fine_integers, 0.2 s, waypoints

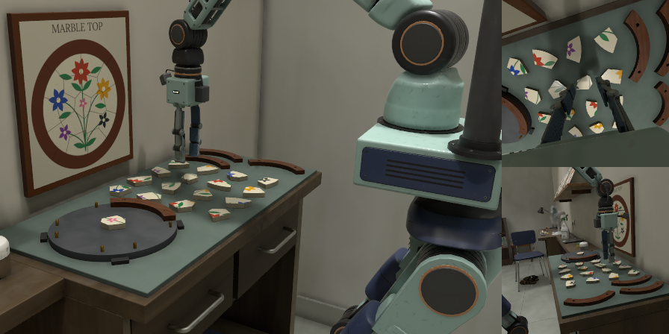R 582 -95 84, 1 0 -100, -2 -100 0, 50. Base. Camera -116 1009 468, 41 -86 -31, -90 -44 4
58181,-9498,8447,-31372,331,-89,5011,0,0,0

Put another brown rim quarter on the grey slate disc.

59344,-15286,8047,-31412,361,-131,5011,-1,0,0
